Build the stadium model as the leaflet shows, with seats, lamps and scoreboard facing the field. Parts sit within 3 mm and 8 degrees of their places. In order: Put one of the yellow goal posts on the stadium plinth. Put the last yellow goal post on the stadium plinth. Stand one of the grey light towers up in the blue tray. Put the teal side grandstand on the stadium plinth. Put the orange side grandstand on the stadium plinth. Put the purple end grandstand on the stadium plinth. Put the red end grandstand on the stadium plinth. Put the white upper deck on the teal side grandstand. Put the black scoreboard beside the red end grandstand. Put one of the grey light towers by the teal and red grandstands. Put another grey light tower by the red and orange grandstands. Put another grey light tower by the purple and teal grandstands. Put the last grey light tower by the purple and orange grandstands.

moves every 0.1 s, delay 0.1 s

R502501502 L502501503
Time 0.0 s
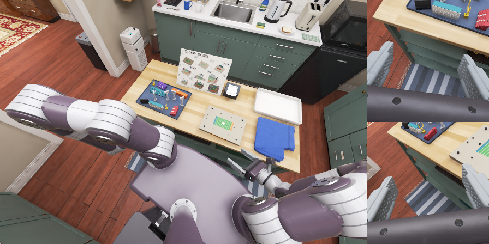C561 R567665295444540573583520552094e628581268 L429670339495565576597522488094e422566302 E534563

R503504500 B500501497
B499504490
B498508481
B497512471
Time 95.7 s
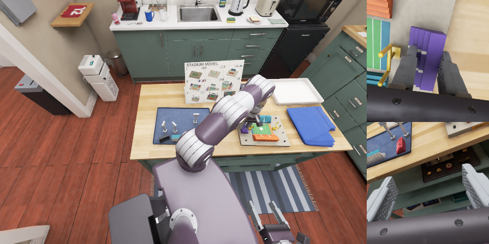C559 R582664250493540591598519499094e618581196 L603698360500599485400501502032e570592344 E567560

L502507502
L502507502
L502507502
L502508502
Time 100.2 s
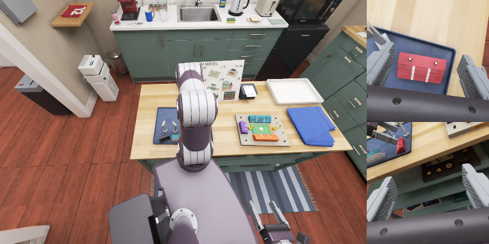C559 R583664251493540591598519499094e619581196 L541692348560580506509501400092e507580347 E567560

L499502503
hold
hold
hold
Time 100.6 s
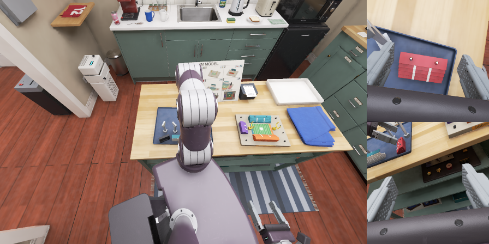C559 R583664250493540591598519499094e619581196 L540692348560580506509501400092e506580347 E567560

L500515503500500499500
L500527504500500498500
L500529504
L500523503
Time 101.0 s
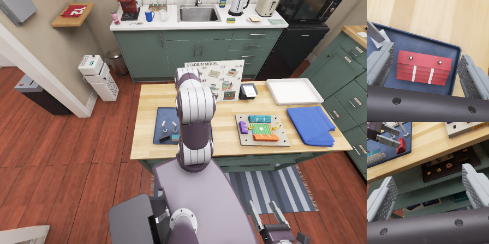C559 R583664251493540591598519499094e619581196 L540699349562578506508501400092e505586349 E567560

L500514502
hold
hold
L500502502
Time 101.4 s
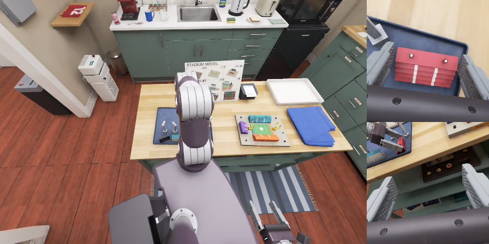C559 R583664250493540591598519499094e619581196 L540704349562579506509501400092e505592350 E567560

hold
L500502502500500500460
L500502502500500500460
L500502502500500500460
